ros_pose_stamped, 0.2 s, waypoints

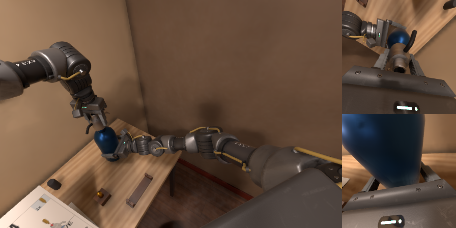R 638 95 74, 52 79 -31, 84 -55 0, 96. L 637 90 262, 0 -1 -100, 49 87 -1, 51. Base. Camera 126 -32 741, 65 -27 -71, -39 -92 0
right_pose: {position: {x: 0.6380, y: 0.0947, z: 0.0742}, orientation: {x: -0.714, y: -0.384, z: -0.515, w: 0.280}}
right_gripper: {position: 0.0957}
left_pose: {position: {x: 0.6371, y: 0.0897, z: 0.2623}, orientation: {x: -0.251, y: -0.968, z: 0.003, w: 0.001}}
left_gripper: {position: 0.0513}
base: {forward: 0.0000, left: 0.0000, turn_left: 0.000}

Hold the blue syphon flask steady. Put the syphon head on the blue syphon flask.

right_pose: {position: {x: 0.6375, y: 0.0950, z: 0.0750}, orientation: {x: -0.713, y: -0.383, z: -0.515, w: 0.280}}
right_gripper: {position: 0.0857}
left_pose: {position: {x: 0.6360, y: 0.0892, z: 0.2611}, orientation: {x: -0.252, y: -0.968, z: 0.003, w: 0.001}}
left_gripper: {position: 0.0414}
base: {forward: 0.0002, left: 0.0000, turn_left: 0.000}
